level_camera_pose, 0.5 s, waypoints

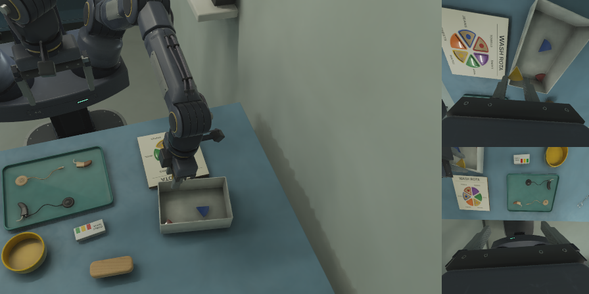R -273 597 526, 0 100 0, -90 0 -44, 110. L -31 795 442, -15 99 -6, 35 0 -94, 33. Camera 888, 9 82 56, 99 -11 0
R432649381500600500410500456110 L492699360485599494535500406033

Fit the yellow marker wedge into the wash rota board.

R432649382500600500410500456110 L485699376481598509456500410025
